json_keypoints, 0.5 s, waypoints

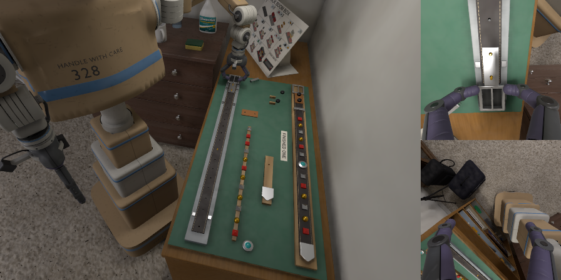R 308 -236 214, 0 1 -100, -100 1 0, 126, tips 0 -74 146, 0 74 147. L 115 562 52, 0 0 -100, -78 -62 0, 38, tips 0 28 130, 0 -26 130. Base. Camera 772 -194 757, -47 45 -76, 65 76 4
{"right": {"points": [307.1, -236.4, 334.2, 380.6, -236.1, 214.4, 234.5, -235.1, 213.9], "thumb": [0.0, -74.4, 146.1], "index": [0.0, 73.7, 146.7]}, "left": {"points": [115.2, 562.8, 171.8, 92.6, 544.4, 51.9, 137.9, 580.2, 51.7], "thumb": [0.0, 28.1, 129.5], "index": [0.0, -26.3, 130.2]}, "base": [0.0, 0.0, 0.000]}

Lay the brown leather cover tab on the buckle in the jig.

{"right": {"points": [306.9, -236.5, 334.2, 380.3, -236.1, 214.5, 234.2, -235.1, 214.0], "index": [0.0, 73.6, 146.8]}, "left": {"points": [165.8, 543.3, 171.1, 133.3, 536.1, 51.3, 197.6, 549.2, 51.0], "thumb": [0.0, 31.1, 129.5], "index": [0.0, -31.3, 130.2]}, "base": [0.1, 0.0, 0.000]}
